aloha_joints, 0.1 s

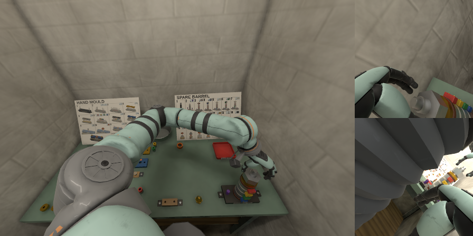R joints -48 20 -5 132 89 -59 -66, 155 -175 13, 24 27 -93, 51 78 36, 81, tips 13 -10 103, 18 89 104, 3 90 105. L joints 64 47 -56 118 87 -77 38, 417 34 207, 3 2 -100, -45 89 1, 56, tips 13 -5 105, 20 -74 105, 5 -74 106. Torso joints 297. Base. Head 45 36. Camera 91 62 637, 53 57 -63, 70 -71 -5
[1.112, 0.828, -0.978, 2.067, 1.517, -1.340, 0.668, 0.69, 0.013, -0.005, 0.105, 0.020, -0.074, 0.105, 0.005, -0.074, 0.106, -0.838, 0.346, -0.087, 2.303, 1.555, -1.032, -1.148, 1.00, 0.013, -0.010, 0.103, 0.018, 0.089, 0.104, 0.003, 0.090, 0.105, 0.297, 0.000, 0.000, 0.000, 0.784, 0.628]

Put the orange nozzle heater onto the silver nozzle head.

[1.161, 0.925, -0.926, 2.099, 1.663, -1.354, 0.623, 0.64, 0.013, -0.008, 0.105, 0.020, -0.072, 0.105, 0.005, -0.073, 0.106, -0.838, 0.345, -0.087, 2.303, 1.553, -1.032, -1.148, 1.00, 0.013, -0.010, 0.103, 0.018, 0.089, 0.104, 0.003, 0.090, 0.105, 0.297, 0.000, 0.000, 0.000, 0.782, 0.628]
